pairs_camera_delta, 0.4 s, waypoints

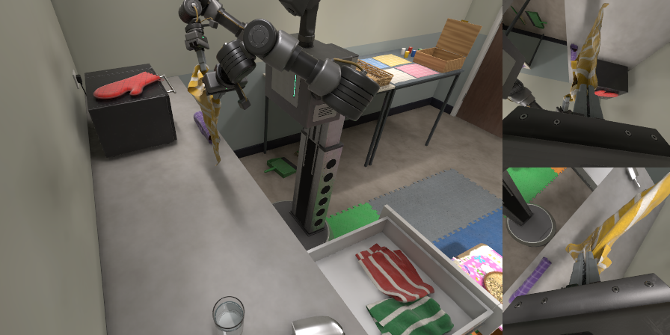R -180 -380 1133, 22 96 16, -20 21 -96, 3. L -102 -220 897, -32 15 94, -90 27 -35, 2. Camera 1739, 0 -78 -63

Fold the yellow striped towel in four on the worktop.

R: position x=+1 y=+3 z=+4 rotation rx=+0.1 ry=+1.1 rz=+0.1 grip=-3 | L: position x=+3 y=-5 z=-8 rotation rx=-1.3 ry=+1.2 rz=-0.3 grip=+1
